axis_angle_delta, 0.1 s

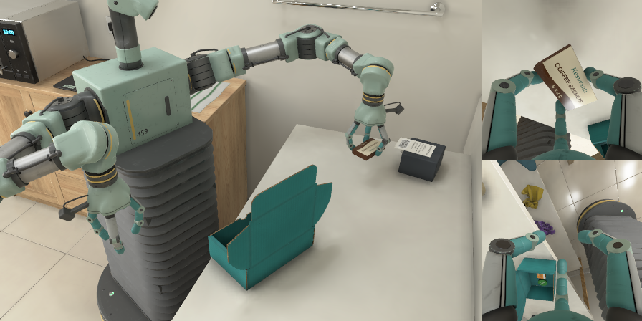R 391 -285 185, 7 0 -100, -87 50 -6, 56, tips 0 -36 146, 31 18 146, -31 18 147. L 508 486 128, 0 0 -100, 100 -4 0, 62, tips 0 45 147, 30 -20 146, -31 -20 146. Base. Camera 1089 -543 848, -62 55 -56, 68 74 -3

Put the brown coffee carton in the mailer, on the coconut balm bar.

right position: 0.0 0.0 0.0; rotation: 0.99 0.02 0.17 0.1; gripper: 5.6; thumb: 0.0 0.0 0.0; index: 0.0 0.0 0.0; middle: 0.0 0.0 0.0
left position: 0.0 -0.1 0.1; rotation: 0.53 0.83 0.18 0.1; gripper: 4.7; thumb: 0.0 -1.7 -0.3; index: 0.0 1.2 -0.1; middle: 0.0 1.1 -0.1
base: 0.0 0.0 0.0
